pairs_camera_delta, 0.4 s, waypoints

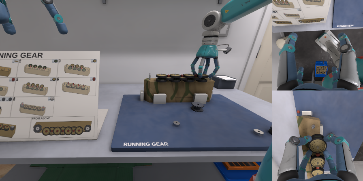R 313 -77 528, -1 94 35, -70 25 -67, 48, tips 0 -30 123, 30 0 123, 0 31 123, -31 0 123. L -193 -100 165, 0 93 36, 73 -24 64, 126, tips 0 73 123, 73 0 123, 0 -73 123, -73 0 123. Base. Head -43 21. Camera 1078, 0 -93 -36

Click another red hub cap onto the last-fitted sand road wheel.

R: position x=+0 y=-19 z=-8 grip=+11 thumb thumb_x=+0 thumb_y=-6 thumb_z=+0 index index_x=+7 index_y=+0 index_z=+0 middle middle_x=+0 middle_y=+5 middle_z=+0 ring ring_x=-6 ring_y=+0 ring_z=+0 | L: position x=+0 y=+0 z=+0 | base forward=+0 left=+0 turn_left=+0.0
